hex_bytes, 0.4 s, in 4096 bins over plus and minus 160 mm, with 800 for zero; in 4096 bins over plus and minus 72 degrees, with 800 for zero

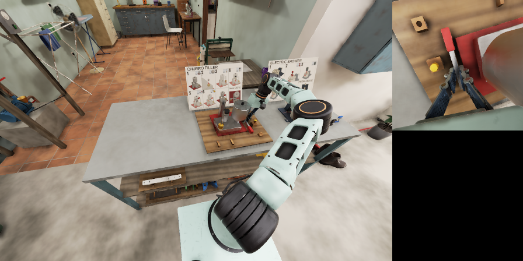R 337 618 634, -19 98 -6, -97 -20 -17, 11. Base. Camera 655, 0 75 66, 100 0 0

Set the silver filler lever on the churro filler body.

8027E94EC800800800FFF800800800
